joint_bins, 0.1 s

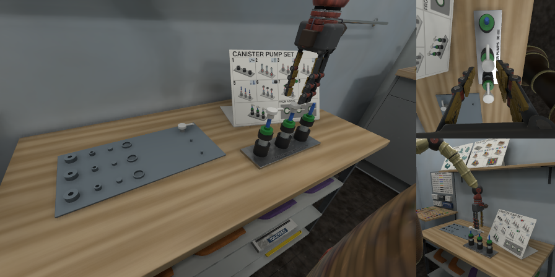R joints 23 27 36 83 0 33 -125, 575 -232 203, 1 0 -100, -98 -20 -1, 46. Torso joints 409. Base. Camera 156 201 397, 76 -29 -57, -32 -95 6

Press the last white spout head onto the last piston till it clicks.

122 130 128 126 128 129 135 90 128 128 128 128
